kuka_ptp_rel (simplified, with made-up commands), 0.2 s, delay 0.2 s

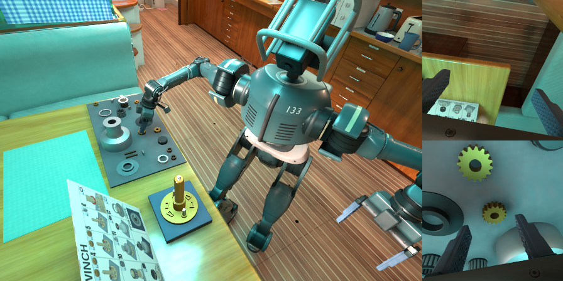R joints 114 131 -120 126 -122 74 -140, 235 -544 50, 27 -22 -94, 64 77 0, 60. L joints 90 100 -64 131 107 -89 4, 317 358 253, 29 -18 -94, 50 86 -1, 110. Torso joints 282. Base. Camera 751 174 772, -62 -39 -68, -60 80 9

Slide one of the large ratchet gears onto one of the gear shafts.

R: PTP_REL {A1 1.18, A2 -0.16, A3 -2.25, A4 -0.87, A5 -1.28, A6 -0.83, A7 0.18}
R: GRIP(46.9)
L: PTP_REL {A1 -0.03, A2 0.00, A3 -0.04, A4 0.01, A5 -0.03, A6 0.05, A7 -0.01}
